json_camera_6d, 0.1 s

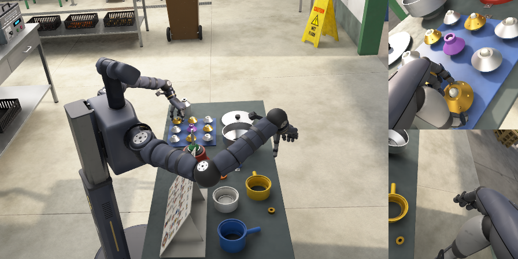R 343 66 1608, 7 83 56, 51 -51 69, 96, tips 15 -12 123, 21 106 124, 4 106 125, -13 107 122, -28 104 102. L -103 -57 2464, -5 93 36, -84 -23 48, 37, tips 15 -12 125, 15 -83 125, 6 -44 69, -10 -40 62, -21 -40 56. Base. Camera 1336, -7 -83 -55
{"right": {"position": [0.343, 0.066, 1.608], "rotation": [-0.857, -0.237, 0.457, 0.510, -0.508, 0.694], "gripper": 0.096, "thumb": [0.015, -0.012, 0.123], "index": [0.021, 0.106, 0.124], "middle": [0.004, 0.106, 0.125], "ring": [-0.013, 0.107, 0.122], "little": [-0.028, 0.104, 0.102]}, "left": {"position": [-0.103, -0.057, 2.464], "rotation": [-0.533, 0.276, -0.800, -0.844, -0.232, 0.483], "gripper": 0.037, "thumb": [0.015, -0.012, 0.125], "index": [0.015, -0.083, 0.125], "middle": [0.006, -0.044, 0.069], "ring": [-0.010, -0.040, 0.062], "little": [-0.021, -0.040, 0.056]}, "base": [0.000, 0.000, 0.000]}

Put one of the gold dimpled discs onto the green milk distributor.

{"right": {"position": [0.343, 0.066, 1.608], "rotation": [-0.857, -0.237, 0.457, 0.510, -0.508, 0.694], "gripper": 0.096, "thumb": [0.015, -0.012, 0.123], "index": [0.021, 0.106, 0.124], "middle": [0.004, 0.106, 0.125], "ring": [-0.013, 0.107, 0.122], "little": [-0.028, 0.104, 0.102]}, "left": {"position": [-0.103, -0.061, 2.461], "rotation": [-0.533, 0.276, -0.800, -0.844, -0.232, 0.483], "gripper": 0.022, "thumb": [0.015, -0.015, 0.125], "index": [0.015, -0.080, 0.125], "middle": [0.006, -0.044, 0.068], "ring": [-0.010, -0.041, 0.061], "little": [-0.021, -0.040, 0.056]}, "base": [0.000, 0.000, 0.000]}
